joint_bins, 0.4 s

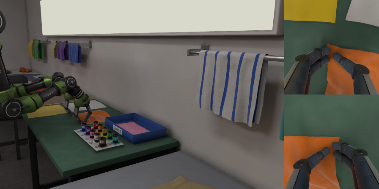R joints -22 3 104 -18 -69 -154, 524 -78 17, 3 0 -100, -100 6 -3, 4, tips 0 -12 145, 12 9 146, -12 10 147. L joints -17 1 106 -12 -68 -162, 525 110 17, 2 0 -100, 100 1 2, 5, tips 0 12 146, 12 -10 146, -12 -10 146. Torso joints 647. Base. Camera 18 -1484 487, 53 82 -21, 84 -54 0

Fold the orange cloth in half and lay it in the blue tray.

127 124 133 127 127 129 24 128 128 128 128 129 128 128 128 128 126 123 134 127 126 130 21 128 128 128 128 128 128 128 128 128 128 128 128 128
